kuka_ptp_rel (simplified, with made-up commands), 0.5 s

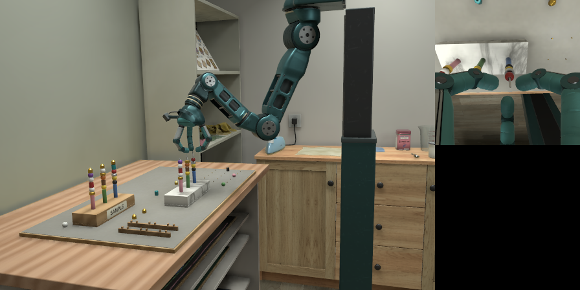R joints -30 18 118 18 -98 160, 419 231 155, 1 0 -100, -53 -85 0, 26, tips 0 -22 137, 18 10 136, -19 11 136. Torso joints 763. Base. Camera -104 1545 405, 31 -94 -16, -95 -31 -3

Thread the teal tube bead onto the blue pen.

PTP_REL {A1 0.72, A2 7.48, A3 -21.79, A4 0.22, A5 13.45, A6 -4.97}
GRIP(25.3)
